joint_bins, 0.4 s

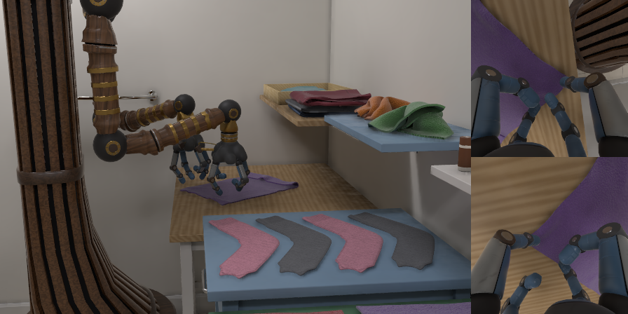R joints 11 -5 -18 113 4 -107 -14, 486 -158 787, 0 9 -100, 93 37 3, 62, tips 0 -39 177, 34 0 132, 0 42 179, -34 0 133. L joints -77 -18 36 121 11 -101 67, 389 42 790, 6 -7 -100, -93 -36 -3, 65, tips 0 42 179, 35 0 132, 0 -42 179, 1 0 170. Torso joints 455. Camera 45 -1943 1282, 25 95 -20, 97 -26 -1

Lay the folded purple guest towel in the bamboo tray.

123 146 123 113 133 127 135 81 128 128 128 128 128 128 128 128 128 128 128 128 132 142 149 119 128 121 107 85 128 128 128 128 128 128 128 128 128 128 128 128 128
